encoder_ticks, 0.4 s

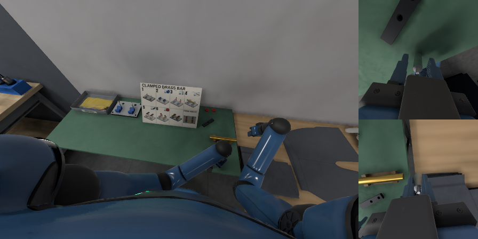R joints 24 13 114 8 -108 -25, 517 -376 973, 34 -1 -94, 7 -100 3, 17. L joints -55 17 91 0 -108 15, 340 -158 875, 0 0 -100, -64 -76 0, 43. Torso joints 705. Base. Head 9 54. Camera 102 11 1621, 57 9 -81, 15 -99 0
2319,2195,3342,2139,820,1769,17,1420,2242,3089,2047,816,2219,43,705,0,0,2048,2146,2667

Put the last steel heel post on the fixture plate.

2319,2194,3342,2139,819,1769,0,1420,2242,3088,2047,815,2219,3,705,0,0,2048,2146,2667
